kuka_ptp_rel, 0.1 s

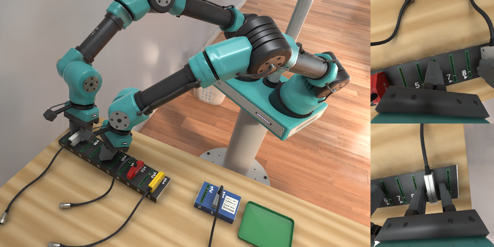R joints -1 62 61 161 -43 -13, 823 -113 56, 27 12 -96, 40 -92 0, 32. L joints -12 62 68 133 -33 45, 791 9 49, 47 1 -88, 2 -100 0, 0. Camera 939 511 693, -48 -53 -70, -80 59 10

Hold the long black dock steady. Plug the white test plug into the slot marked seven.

R: PTP_REL {A1 0.02, A2 0.12, A3 -0.15, A4 0.04, A5 -0.04, A6 -0.06}
R: GRIP(0.0)
L: PTP_REL {A1 0.04, A2 0.14, A3 0.01, A4 -0.17, A5 0.12, A6 0.18}
